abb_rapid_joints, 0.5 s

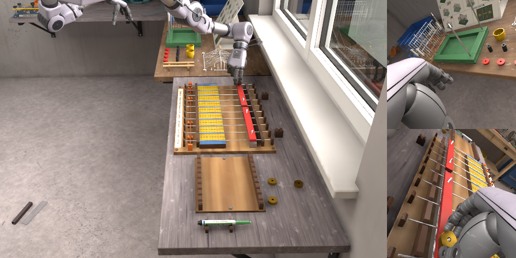R joints 43 3 26 -12 -103 156, 487 -375 50, 1 0 -100, -93 -37 -1, 20, tips 15 29 124, 22 64 125, 5 64 125, -12 43 56, -28 40 51. L joints 1 27 112 23 -75 10, 487 386 190, 0 0 -100, -100 0 0, 96, tips 15 12 123, 26 -105 124, 5 -106 125, -16 -106 122, -40 -102 103. Torso joints 571. Base. Camera -790 -1170 743, 65 54 -53, 63 -77 -1
T_ROB_R: MoveAbsJ [43.3,3.4,25.7,-12.5,-102.6,156.5], vmax, fine, tool0;
T_ROB_R: g_MoveTo 20.1;
T_ROB_R: Set_thumb [14.6,28.9,124.1];
T_ROB_R: Set_index [22.0,64.1,125.0];
T_ROB_R: Set_middle [5.0,64.0,124.6];
T_ROB_R: Set_ring [-11.8,42.9,55.6];
T_ROB_R: Set_little [-27.7,40.2,50.8];
T_ROB_L: MoveAbsJ [1.5,27.0,112.1,22.6,-74.6,10.0], vmax, fine, tool0;
T_ROB_L: g_MoveTo 96.0;
T_ROB_L: Set_thumb [15.0,12.0,123.1];
T_ROB_L: Set_index [25.9,-105.5,124.4];
T_ROB_L: Set_middle [5.0,-106.2,125.3];
T_ROB_L: Set_ring [-16.1,-106.3,121.7];
T_ROB_L: Set_little [-39.7,-102.0,103.2];
Set_torso [570.9];
Set_base [0.0,0.0,0.0];

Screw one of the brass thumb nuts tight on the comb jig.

T_ROB_R: MoveAbsJ [28.8,0.4,48.5,-29.7,-99.6,126.0], vmax, fine, tool0;
T_ROB_R: g_MoveTo 24.1;
T_ROB_R: Set_thumb [14.7,27.2,124.4];
T_ROB_R: Set_index [22.1,66.1,125.2];
T_ROB_R: Set_middle [5.0,66.3,124.7];
T_ROB_R: Set_ring [-11.6,42.1,56.2];
T_ROB_R: Set_little [-27.5,40.2,50.8];
T_ROB_L: Set_index [25.9,-105.4,124.4];
Set_base [-0.2,0.0,0.0];
